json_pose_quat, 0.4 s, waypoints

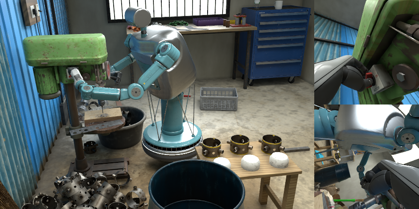R 310 -254 208, 47 72 -51, -29 67 68, 0, tips 14 45 122, 22 48 125, 4 46 123. L 658 -122 371, 1 -97 -24, -20 23 -95, 5, tips 17 -42 122, 20 -66 125, 3 -58 126. Base. Camera 1139 1700 897, -47 -79 -38, -85 52 -4
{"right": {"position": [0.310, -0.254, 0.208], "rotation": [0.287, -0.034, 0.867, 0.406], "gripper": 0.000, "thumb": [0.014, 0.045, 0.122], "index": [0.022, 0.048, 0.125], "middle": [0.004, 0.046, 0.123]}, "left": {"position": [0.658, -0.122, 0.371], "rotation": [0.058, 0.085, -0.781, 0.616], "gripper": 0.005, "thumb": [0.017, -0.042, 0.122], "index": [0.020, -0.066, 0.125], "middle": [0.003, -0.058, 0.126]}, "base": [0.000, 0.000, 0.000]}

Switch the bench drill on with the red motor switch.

{"right": {"position": [0.310, -0.257, 0.209], "rotation": [0.287, -0.036, 0.866, 0.407], "thumb": [0.021, 0.078, 0.102], "index": [0.018, 0.022, 0.110], "middle": [0.005, 0.036, 0.117]}, "left": {"position": [0.654, -0.122, 0.366], "rotation": [0.006, 0.033, -0.759, 0.651], "gripper": 0.007, "thumb": [0.018, -0.040, 0.123], "index": [0.021, -0.067, 0.125], "middle": [0.003, -0.060, 0.126]}}
